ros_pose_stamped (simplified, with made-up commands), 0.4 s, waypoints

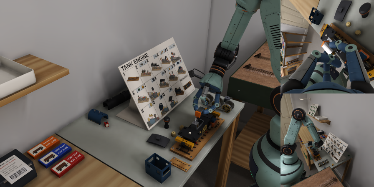R 263 -57 137, 28 68 -68, -26 -62 -74, 25, tips 0 28 104, 16 5 144, -16 6 144. Base. Camera 244 832 744, 24 -82 -52, -96 -26 -3
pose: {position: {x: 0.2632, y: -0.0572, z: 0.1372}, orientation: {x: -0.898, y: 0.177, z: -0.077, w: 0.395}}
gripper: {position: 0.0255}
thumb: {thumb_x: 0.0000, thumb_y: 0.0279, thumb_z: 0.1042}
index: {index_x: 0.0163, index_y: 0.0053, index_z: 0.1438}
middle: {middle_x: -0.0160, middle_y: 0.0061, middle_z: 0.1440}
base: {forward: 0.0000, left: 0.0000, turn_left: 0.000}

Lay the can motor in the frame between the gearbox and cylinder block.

pose: {position: {x: 0.2632, y: -0.0572, z: 0.1212}, orientation: {x: -0.897, y: 0.177, z: -0.076, w: 0.398}}
gripper: {position: 0.0109}
thumb: {thumb_x: 0.0000, thumb_y: 0.0284, thumb_z: 0.1039}
index: {index_x: 0.0003, index_y: 0.0025, index_z: 0.1362}
middle: {middle_x: 0.0004, middle_y: 0.0047, middle_z: 0.1363}
base: {forward: 0.0005, left: -0.0002, turn_left: 0.000}
